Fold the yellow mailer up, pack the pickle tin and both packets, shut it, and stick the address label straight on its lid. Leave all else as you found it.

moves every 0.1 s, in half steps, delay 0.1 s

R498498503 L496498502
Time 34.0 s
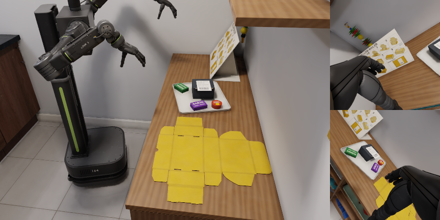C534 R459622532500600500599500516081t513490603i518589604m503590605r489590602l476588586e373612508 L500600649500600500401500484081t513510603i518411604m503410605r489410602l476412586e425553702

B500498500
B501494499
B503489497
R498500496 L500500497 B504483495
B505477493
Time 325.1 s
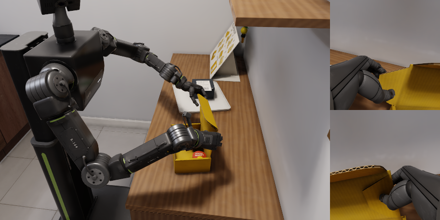C534 R542656443522558578596500473000t510534602i517546604m508547606r489550601l477543591e440659404 L537655499528565429407500464024t513479605i517442606m503443605r489442602l477440592e462629585

Lt500498500i500503500m500501500r500502500l500501500
Lt500494500i500506500m500505500r500505500l500505500
Rl501500500 Li500506500r500505500
Lt500495500i500506500m500505500r500505500l500505500
Lt500495500i500506500m500505500r500505500l500506500
Rm496486492 Lt500496500i500507500m500505500r500505500l500506500
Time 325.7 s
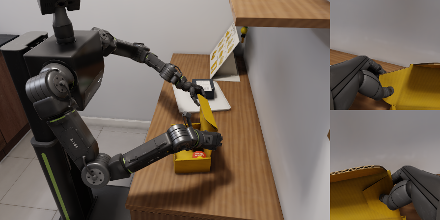C534 R542656443522558578596500473000t510534602i517546604m508547606r489550601l478543591e440659404 L537655499528565429407500464011t513472605i517449606m503449605r489448602l477446592e462629585

Lt500495500i500501499m500505500r500506500l500506500
Lt500495500i500500499m500505500r500506500l500506500
Lt500495500m500505500r500506500l500506500
Lt500495500m500500499r500500499
Lt500494498i500504499m500502499r500503499
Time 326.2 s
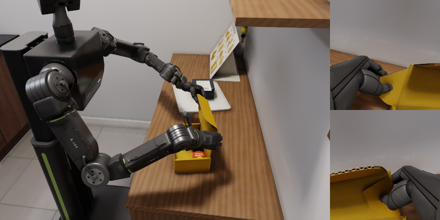C534 R542656443522559578596500473000t510534602i517546604m508547605r489550601l478543591e440659404 L537655499528565429407500464002t513467605i517451605m503454606r489454603l477455592e462629585

Lt501487494i500508498m500504498r501503499
Rt504526486m497485491r502491495l501500500 Lt502481490i499511496m500507497r501504498
L492500497500490497500r501505498
Rm498486492 L486500495501476493500m501507496l500501500
Rm501489494r500492496 L482498491500466490500t502482492m501507497r501504498
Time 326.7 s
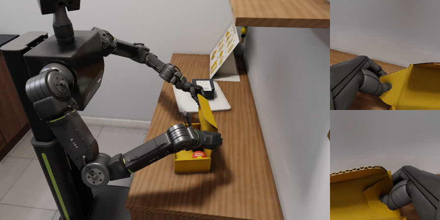C534 R542656443522558578596500473000t510534602i516546604m502547606r491550600l478542591e441659404 L536655499532564430409502460000t513464604i517454605m503454605r489455602l477456592e461630584

L483498487499462489500i500510496
L488496483499468489500
Rt505526487l499501500 L495496481499478489500
L504496478500486487500r500502499
L509496479500492487500
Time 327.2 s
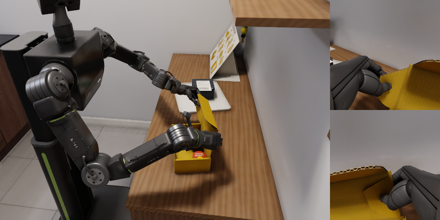C534 R542656443522559578596500473000t510534602i516546604m503547606r490550600l478542591e441659404 L535655496550561439419509442000t513464604i517453605m503455605r490455602l477457592e461639577

L514496478500496487500
Ri500480489m501488493 L516496477500498487500e511510476
L516498477500500487500
L516498477500500487500
Rm500487493l500502501 L510496480500500490500i500513495m501505498
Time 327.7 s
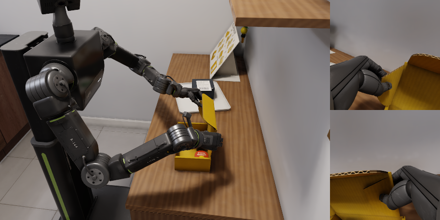C534 R542656442522559578596500473000t511534602i517547605m505547605r490549600l478541590e440659404 L539654493557556440422516440000t514464604i517452605m503456605r490457601l477457592e463642572

hold
L501496493
Rt504526486m498485492l501503501
Lt499482492m500504498
hold
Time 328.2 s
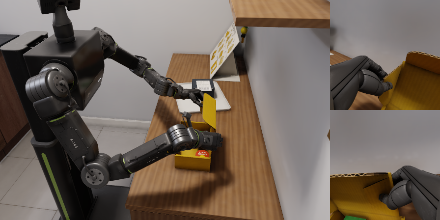C534 R542656442522559578596500473000t511534602i517546604m502547605r491548599l477540590e440659404 L540654492559555441422518439000t515465604i517452605m504456605r490457601l477457592e463643571

Rm501490495l502504501 L498500496t499489496i500508497m500502499
R498502503 L497502498t500498500i500501500m500501500
L497504498t500501500i500499500m500499500r500499500l500499500
R499502502t503526486i499480488l503505502 L497504500t500501500i500499500m500498500r500498500l500498500
L494502505500504500500t500502500i500498500m500497500r500497500l500497500
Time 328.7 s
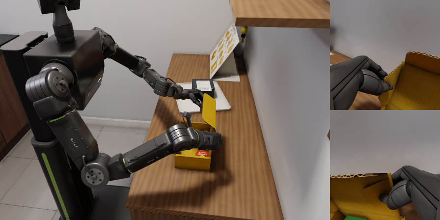C534 R542656443522559578596500473000t511534602i517546604m502547605r490548599l478540590e440659404 L540655492559555440422518440001t514466605i517450606m504455605r490456601l477456592e463643571

L482500517502512504500t500503500i500498500m500497500r500497500l500496500
L476498532504524508500t500508500i500494499m501491500r500492501l499491500
L480498548506534512500t499513500i501488499m501488500r500491501l500485500
L498498562506540515500t499518500i501481498m500482500r500487501l500485500
L523496568507542518500t499516500i501484499m499485500r500484501l500484500
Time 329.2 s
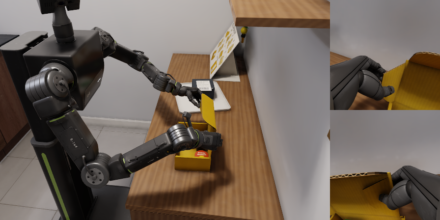C534 R542656443522559578596500473001t511533602i517546604m502547605r490549600l478541590e440659404 L536655499545560433412514454028t514479605i517437605m504441605r490445602l477441592e459634583

L541498567507544518500t499511500i500493500r500487500l500489499
L552496553505544516500i500501501r500491500l500492499
Ri499480489l504505501 L557496531506544515500m500499500
L559496502506544515500
L560498478507544513500e583424465
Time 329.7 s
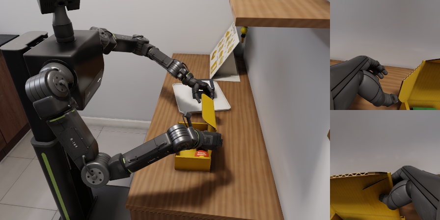C534 R542656443522559578596500473000t511533602i517546604m502547605r490549600l478541590e441659404 L545656507513567427401504485046t513490605i517431605m503431605r490431602l477429591e464617589

Rt502527486l504507501 L561498467509542512500
L551494464508540509500
L522492462505538504500
R497502500l504508502 L492492458502536501500
L476494459500532500500
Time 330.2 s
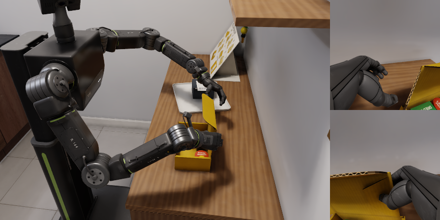C534 R542656443522559578596500473000t511534602i518546604m502547605r490549600l478542590e440659404 L552656500488570429401498515046t513490605i517431605m503431605r490431602l477429591e477609580

L474496462500528500500
L477498464499522502500e511510483
L480500467497518500500e509510485
Rm502489494l505509502 L483500467498516499500e513504483
L484500468500514500500e511510483
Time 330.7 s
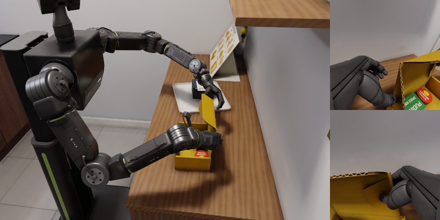C534 R542656443522559578596500473000t511534602i518546604m502547605r490549600l478542590e440659404 L547656493476569432405498531046t512490605i517431605m503431605r490431602l477429591e479611577

L489500469500510500500e511508483
L494500472500506500500t502501500
Rt501527485i499479488r500494497l505510502
L497498490
Lt503500500
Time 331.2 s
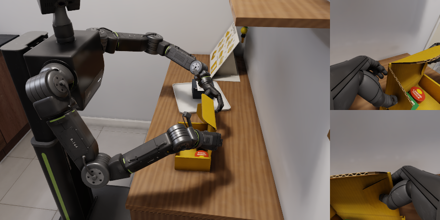C534 R542656443522559578596500473000t510534602i517546604m502547606r490549600l477542590e440659404 L546656488473569433407498536047t511491604i517431605m503431605r490431602l477429591e481612574

Lt503499500
hold
Rr501493497l506510501
R500502500500492500500 L496500489503502500500t504497500
R498500499501482498500t501526486l506511502 L490500480505502496500
R490500500499478489500l506512502 L480502477509504489500t504497500
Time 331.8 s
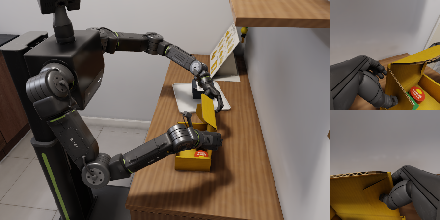C534 R542656443519559579597500476000t510534602i517546604m502547606r490549600l478543589e441658403 L545656487473570434407498537048t512491604i517431605m503431605r490431602l477429591e481612574

R477502500497480478500 L468504480511504483500t504497500
R468504503496484466500 L460506489510504477500t503496500
R461506505497484462500m502488494l506514502 L458508495508502476500
R461508505495486461500 L460512499507500475500
R461510505495486461500 L463514499507500475500t502496500
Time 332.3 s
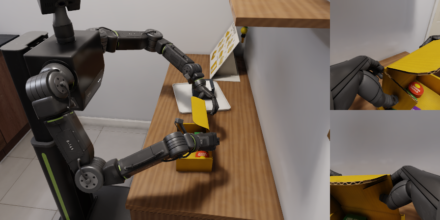C534 R537657443522557579597479488000t510534602i517546604m503548606r491549600l478543589e434660399 L539658485483578440408509539047t513491604i517431605m503431605r490431602l477429591e480609577

R462512506492484461500m501487493l505515503 L463518499505500474500
R462516506492484461500 L464520497505498474500t502495500
R465518506492486461500 L466522499505498474500t501495500
R466522504492488461500t504530484i499478488m504488495r501495498l498505500 L470524500507498475500
R466524504492492461500l497507500 L473526499506498476500
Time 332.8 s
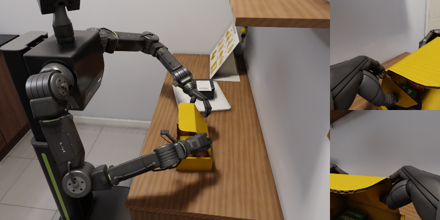C534 R530660443530554578588452499001t509533603i517545604m501546605r490547599l480556592e425662397 L533662485498582443411525539046t513489604i517431605m503431605r490431602l477429591e474616581

R468526506495496461500t504531483l497503500 L474528500504496475500
R469528507497498462500m501487493r500497499l499500500 L477530500505496474500t501497500
R472530506497500462500 L480530503505496474500
R478524506498500470500t504532482m499486492l500498500 L486524502505496481500
Ri498480489m497485492l500498500 Lt501498500
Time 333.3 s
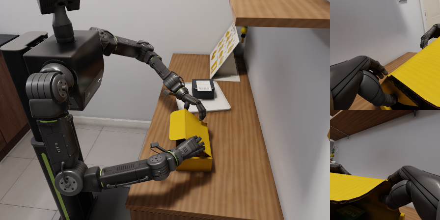C534 R524665444543547577572431502000t510532603i518544604m506546605r491547599l477557592e417666404 L529668486514584447416538538045t513489604i517431605m503431605r490431602l477429591e466628582

hold
Rm502488494l500497500
hold
Lt501498500
Rt506533481m498485492l500497499 L498496506
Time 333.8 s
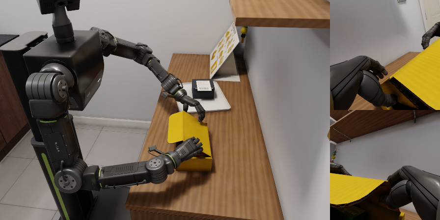C534 R524665444544546577570429502000t510531604i518544604m508545605r491547599l477554592e416667406 L529669486515584447416539538046t513490604i517431605m503431605r490431602l477429591e465629582

L498488522501500498500t501498500
L497474540505500496500
Rm501488494 L489456557509498495500
L474438556514498495500e479434550
L447420535514498495500t500501500e477436546
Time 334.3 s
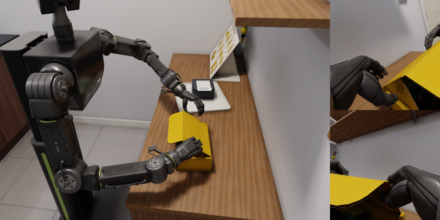C534 R524665444544546577570428503001t509531604i518543604m502546606r491547599l477552591e416667406 L527663494518585451417540539044t513488604i517431605m503431605r490431602l477429591e462622588

L428410505516498495500t499502500
L416412471518496493500
L425432440519496495500
L448466407519496495500
L471496384518498493500e589558395
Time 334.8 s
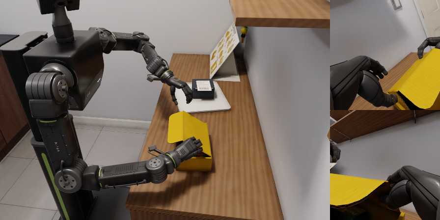C534 R524665444544546577570428503001t509531604i518544604m502546606r491547599l477552591e416667406 L513647488523590463417538542046t513490604i517431605m503431605r490431602l477429591e465618588

Rt507534480 L486514378518498493500e588562376
L491518387515498494500e574552378
L493516408512498494500e554538398
L493512434509498495500
L494506462
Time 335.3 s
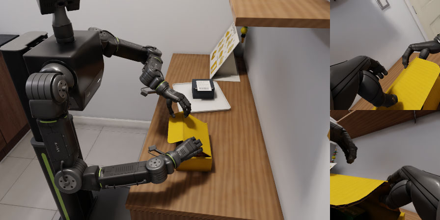C534 R524665444544546577570429503001t510531604i518544604m502546606r491547599l477552591e416667406 L511651467527592473418537544046t513490604i517431605m503431605r490431602l477429591e480629565

L497502485
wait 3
Rr500498500
hold
L500500503
hold
hold
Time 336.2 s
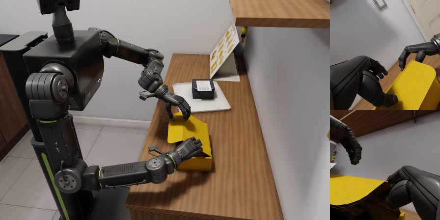C534 R524665444544546577570428503001t510531604i518544604m502546606r491547600l477552591e416667406 L511651465528592474419537544046t513490604i517431605m503431605r490431602l477429591e481629562

hold
R499498502
Rt507535479r500497499
hold
R499500502
R497498500
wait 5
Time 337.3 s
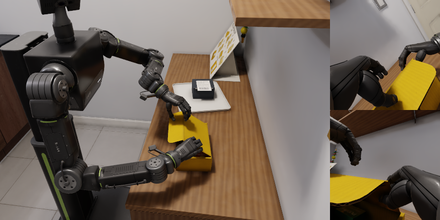C534 R524665444544546577570429503001t510532604i518544604m502546606r490547600l477552591e416667406 L511651465528592474418537544046t513490604i517431605m503431605r490431602l477429591e481629562

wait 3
Rt505525488i499487493m501492496r500498499 L502510501
Rt501506498i500497499m500498499r500499500 L504522501500502500500
Rt500499500i501501500m500501500r500501500l500501500 L506530502
Rt500499500i502501500m500501500r500502500l500502500 L507532501
Rt500498500i501501500m500502500r500502500l500503500 L506524502
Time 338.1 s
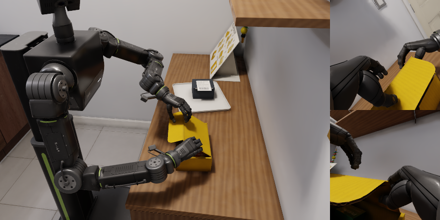C534 R524665444544546577570429503004t510530604i518546604m502547606r490548600l477552591e416667406 L512655465528592474419537545046t513490604i517431605m503431605r490431602l477429591e479631563

R498498499t500498500i500502500m500502500r500503500l500503500 L504518501
R499494484t501495499i500507500m500509499r500506501l500507500 L504512501
R499490469t503489499i500515500m500510499r500512502l500511501 L503510500
R498482443t504483500i500518501m500512500r500517502l499516501
R498476428498498499500t504478499i500519501m501516500r500520501l500518499 L500504500
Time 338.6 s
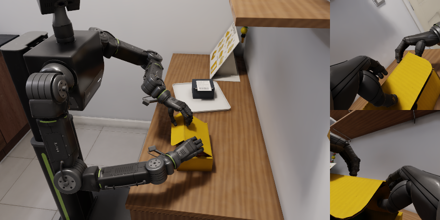C534 R524664441544546577570429503025t511519604i518557605m502557605r490557602l476562592e416666403 L514658465528593474419537545046t513490604i517431605m503431605r490431602l477429591e479632563

R509474426488490499500t502482500i500516501m501517500r500516501l501515497 Lt500501500
R521476440477482497500t500492500i500510500r500512500l501508498
R533484460470474497500t499499501r499505500l501502500
R539488479465472496500t499502501r499500499l500498501
R540492491464472497500l500498501
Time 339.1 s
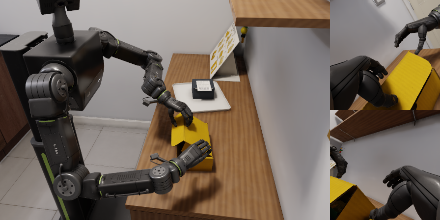C534 R527660428536555575568429519061t513502604i518575606m503575605r490578603l477579590e426660393 L514659465528593474419537545047t513490604i517431605m503431605r490431602l477429591e479632563

R538492497462472496500t500501500r500499500
R538494499462472496500
R539494502462470496500 Lt499500500
R538496507462472496500
R536496513462472496500 Lt499499501
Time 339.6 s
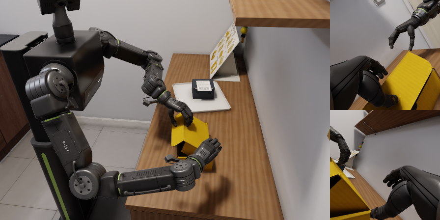C534 R536660427523573565558437551060t512503605i518576605m503575605r489576602l477578591e442650388 L514659465528593474419537545047t513491604i517431605m503431605r490431602l477429591e478632563

R534500521462472496500
R533504533462470496500
R529508548462470496500
R527512564464470495500e566452529
R524518577464472495500e564452532 Lt499499499
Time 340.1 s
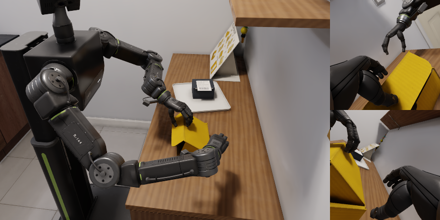C534 R543662433513588547543453577060t512503605i518576605m503575605r489576602l477578591e457641392 L514659465528593474419537545046t513490605i517431605m503431605r490431602l477429591e479632563

R523522588464472495500
R521524594462472496500
R519524596462472496500
R518530597464472495500e560450579
R515538592465472493500e556446581
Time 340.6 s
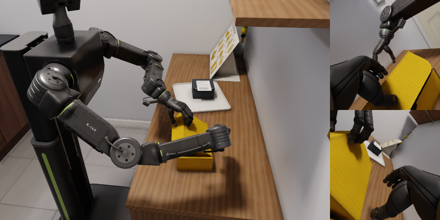C534 R548667451507597524524475594060t512503605i518576605m503575605r489576602l477578591e471632404 L514659465528593474419537545046t513490604i517431605m503431605r490431602l477429591e478632563

R506554568474480495500e540462566
R497566540482488497500e518486549
R482562517 Lt498500500
R475546506
R477524500
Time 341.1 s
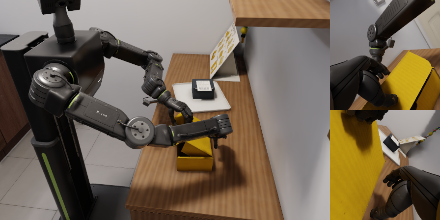C534 R548679462508599510512489599060t512503605i518576605m503575605r489576602l477578591e474629412 L514659465528592474419537545046t513490604i517431605m503431605r490431602l477429591e479632563

R486510499
hold
Rt501500500
hold
Rt502500500
L503506500
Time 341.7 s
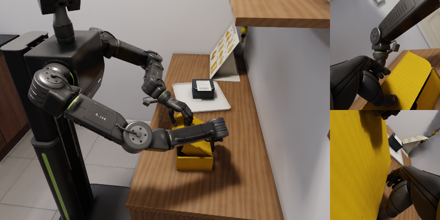C534 R546682462508599510512489599060t511503604i518576605m503575605r489576602l477578591e473630411 L514659465528592474419537545046t513490604i517431605m503431605r490431602l477429591e478632563

L511514499500498500500t498500500
L517520498
Rt503500500 L518520499
L517520498
L516520499
